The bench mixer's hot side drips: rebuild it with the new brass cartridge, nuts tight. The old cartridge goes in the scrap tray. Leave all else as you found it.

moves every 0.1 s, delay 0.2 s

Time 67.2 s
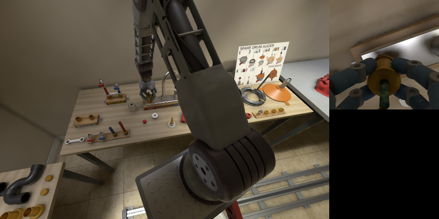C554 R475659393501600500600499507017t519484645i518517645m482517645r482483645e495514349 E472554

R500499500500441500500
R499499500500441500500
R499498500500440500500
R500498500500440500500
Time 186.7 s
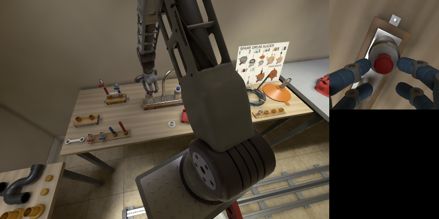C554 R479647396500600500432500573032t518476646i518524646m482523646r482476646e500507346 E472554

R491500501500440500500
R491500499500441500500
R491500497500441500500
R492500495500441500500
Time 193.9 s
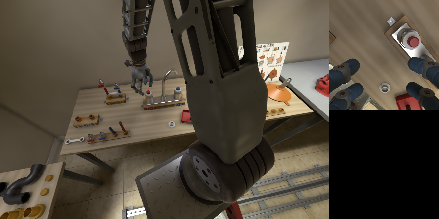C554 R473621374500600501542500591060t518462646i518538646m482537647r482463647e503485323 E472554

R500495490499484500500
R500498496500494500500
hold
hold
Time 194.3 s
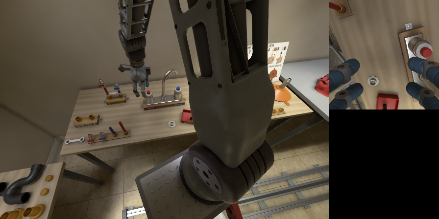C554 R472617367500600500506500600060t518462646i518538646m482537647r482463647e505481315 E472554

hold
hold
hold
hold
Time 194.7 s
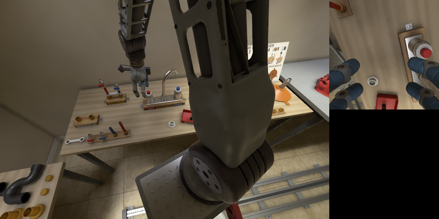C554 R472617367500600500506500600060t518462646i518538646m482537647r482463647e505481315 E472554

hold
hold
hold
hold
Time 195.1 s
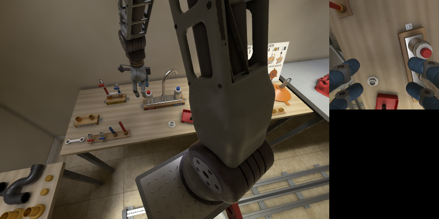C554 R472617367500600500506500600060t518462646i518538646m482537647r482463647e505481316 E472554

done
